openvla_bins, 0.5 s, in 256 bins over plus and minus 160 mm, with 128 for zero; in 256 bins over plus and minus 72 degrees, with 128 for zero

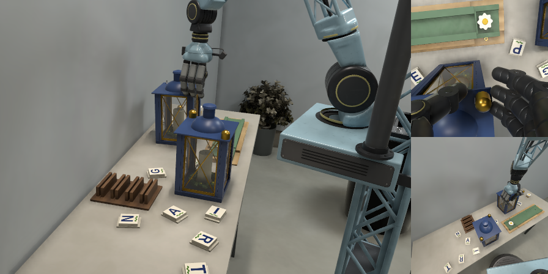R -34 -176 1510, -8 94 33, -33 29 -90, 35, tips 0 -31 176, 30 27 178, 0 28 178, -30 26 177. Camera 651, 7 -92 -38

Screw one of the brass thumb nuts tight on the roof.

128 128 129 131 94 114 54 128 128 128 128 128 128 128 128 128 128 128 128
